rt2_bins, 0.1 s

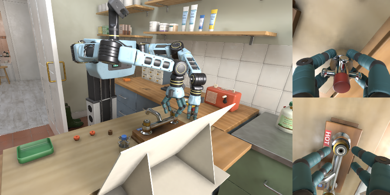R 545 -28 112, 0 0 -100, 100 5 0, 39, tips 18 -28 131, 19 27 131, -19 28 131, -19 -28 131. L 573 148 36, 0 0 -100, -36 93 0, 20, tips 19 19 130, 19 -18 130, -19 -17 130, -19 18 130. Base. Camera 914 -685 446, -60 72 -34, 76 65 5

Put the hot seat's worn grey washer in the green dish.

0 128 128 128 128 128 128 165 128 128 128 128 128 128 128 128 128 128 128 128 128 128 128 128 128 128 244 128 128 128 128 128 128 128 128 128 128 128 128 128 128 128
